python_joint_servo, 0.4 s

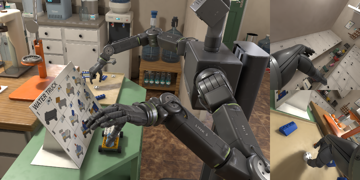R joints 91 56 -109 74 116 -40 -33, 611 -322 50, 0 0 -100, 78 62 0, 26, tips 13 12 104, 13 66 105, 6 36 62, -8 33 55, -18 33 50. L joints -35 63 56 139 1 -68 63, 420 518 338, 66 56 -50, -38 -32 -87, 81, tips 13 10 103, 18 -89 104, 3 -90 105, -11 -90 102, -24 -88 86. Torso joints 715. Base. Camera 328 950 690, 3 -88 -47, -100 -6 4
right.servo_j([1.597, 0.972, -1.908, 1.292, 2.031, -0.690, -0.579])
right.gripper.move(0.026)
right.move_thumb(0.013, 0.012, 0.104)
right.move_index(0.013, 0.066, 0.105)
right.move_middle(0.006, 0.036, 0.062)
right.move_ring(-0.008, 0.033, 0.055)
right.move_little(-0.018, 0.033, 0.050)
left.servo_j([-0.604, 1.093, 0.970, 2.421, 0.025, -1.181, 1.094])
left.gripper.move(0.081)
left.move_thumb(0.013, 0.010, 0.103)
left.move_index(0.018, -0.089, 0.104)
left.move_middle(0.003, -0.090, 0.105)
left.move_ring(-0.011, -0.090, 0.102)
left.move_little(-0.024, -0.088, 0.086)
torso.move(0.715)
base.move(0.000, 0.000, 0.000)

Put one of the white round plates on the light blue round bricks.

right.servo_j([1.578, 0.967, -1.903, 1.280, 2.031, -0.678, -0.591])
right.gripper.move(0.027)
right.move_little(-0.018, 0.033, 0.049)
left.move_middle(0.003, -0.089, 0.105)
